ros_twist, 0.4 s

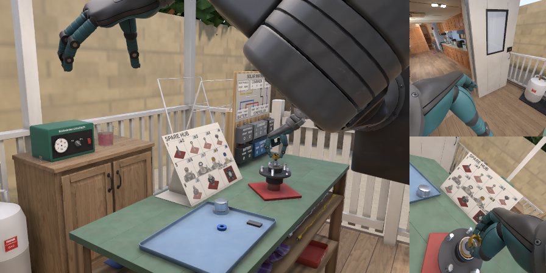R 626 -391 1040, 0 0 -100, 88 48 0, 27, tips 15 25 124, 23 67 126, 7 67 125, -10 42 56. L 336 520 1423, 48 -5 -88, -18 -98 -5, 96, tips 15 12 123, 21 -106 124, 4 -106 125, -13 -107 122. Base. Camera -222 785 1421, 73 -65 -21, -67 -75 2

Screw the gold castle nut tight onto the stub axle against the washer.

right_twist: {linear: {x: 0.001, y: 0.002, z: -0.028}, angular: {x: 0.00, y: 0.00, z: 0.00}}
right_gripper: {position: 0.012}
right_thumb: {thumb_x: 0.000, thumb_y: 0.000, thumb_z: 0.000}
right_index: {index_x: 0.000, index_y: 0.000, index_z: 0.000}
right_middle: {middle_x: 0.000, middle_y: 0.000, middle_z: 0.000}
right_ring: {ring_x: 0.000, ring_y: 0.000, ring_z: 0.000}
left_twist: {linear: {x: 0.000, y: 0.000, z: 0.000}, angular: {x: 0.00, y: 0.00, z: 0.00}}
left_gripper: {position: 0.096}
left_thumb: {thumb_x: 0.000, thumb_y: 0.000, thumb_z: 0.000}
left_index: {index_x: 0.000, index_y: 0.000, index_z: 0.000}
left_middle: {middle_x: 0.000, middle_y: 0.000, middle_z: 0.000}
left_ring: {ring_x: 0.000, ring_y: 0.000, ring_z: 0.000}
cmd_vel: {linear: {x: 0.000, y: 0.000}, angular: {z: 0.000}}
